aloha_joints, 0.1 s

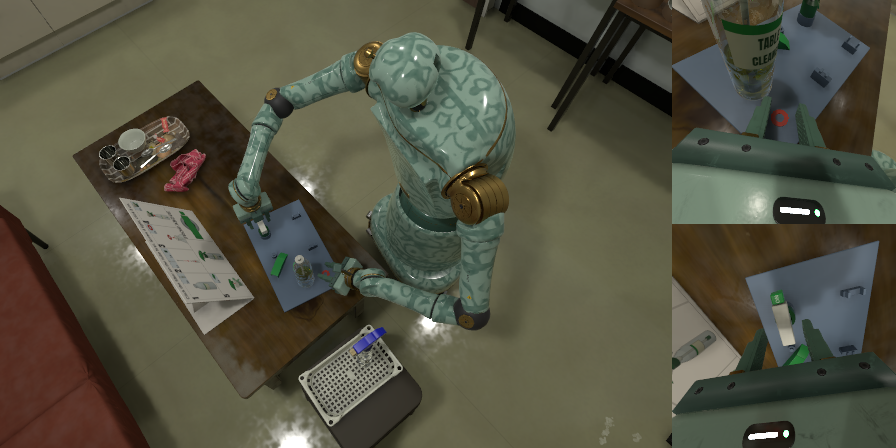R joints 83 29 -81 78 97 -98 -11, 609 -171 606, 0 0 -100, -100 0 0, 50. L joints 35 40 -61 103 -151 24 -10, 485 63 538, 45 -68 -58, -84 -55 0, 35. Torso joints 123. Base. Camera 632 549 1866, -17 -42 -89, -89 45 -4
[0.611, 0.693, -1.064, 1.796, -2.631, 0.424, -0.178, 0.32, 1.456, 0.502, -1.406, 1.366, 1.694, -1.706, -0.191, 0.45, 0.123, 0.000, 0.000, 0.000]

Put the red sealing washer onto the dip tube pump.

[0.610, 0.692, -1.066, 1.787, -2.627, 0.415, -0.180, 0.32, 1.456, 0.502, -1.407, 1.369, 1.692, -1.706, -0.191, 0.45, 0.123, 0.000, 0.000, 0.000]
